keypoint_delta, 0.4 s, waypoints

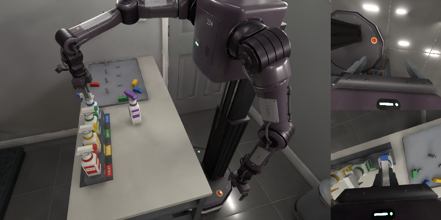R -397 577 720, 1 100 0, -6 0 100, 16. L 404 1057 445, 1 100 1, 28 0 -96, 110. Base. Camera 1625, 0 69 72, 100 0 0

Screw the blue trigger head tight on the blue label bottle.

R500501499479499523512499478 L500500500 B500500500
